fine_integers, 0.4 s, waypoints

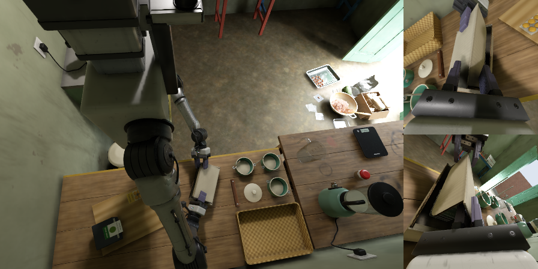R 194 -289 123, 45 88 -11, 54 -18 82, 7. L 206 -141 146, -1 -87 -50, -82 29 -50, 39. Base. Camera 140 -373 1192, 8 37 -93, 99 -11 4
19354,-28888,12346,-11627,-19630,-20400,742,20618,-14135,14576,10912,-21095,12168,3929,0,0,0

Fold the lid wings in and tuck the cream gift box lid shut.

18806,-28770,11395,-10372,-20739,-21419,1844,19732,-13804,13000,10759,-21263,12490,4733,3,7,-1
